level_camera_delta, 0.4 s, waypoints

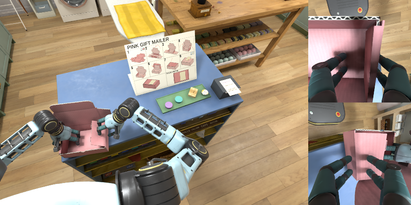R -223 744 335, -60 80 -9, -79 -60 -12, 33, tips 19 -25 131, 19 24 131, -19 24 131, -19 -25 131. L -408 811 306, 2 100 0, -99 2 -16, 59, tips 18 38 131, 19 -37 131, -19 -38 131, -19 38 131. Base. Camera 1627, 2 83 56, 100 -2 0

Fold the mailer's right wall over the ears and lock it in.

R489518499518503462503t500500500i500502501m500501500r500500501 L498508499500500503503t500501500i500497501m500502501r500500500 B500500500
